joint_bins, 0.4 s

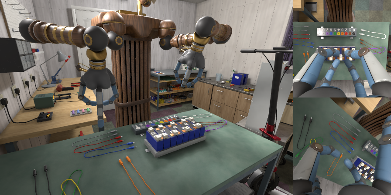R joints 84 94 -95 115 100 -96 -42, 478 -498 285, -25 3 -97, 29 96 -5, 23, tips 0 -21 162, 146 0 158, 0 21 163, -146 0 158. L joints 16 95 -89 92 113 -98 24, 571 -55 353, -34 5 -94, -56 79 25, 30, tips 0 25 179, 25 0 179, 0 -25 179, -25 0 179. Torso joints 439. Base. Camera 1086 -664 529, -78 54 -33, 57 82 1

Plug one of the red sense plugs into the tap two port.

136 110 112 162 94 148 50 30 128 128 128 128 128 128 128 128 128 128 128 128 128 129 126 128 129 129 127 39 128 128 128 128 128 128 128 128 128 128 128 128 129 128 128 128
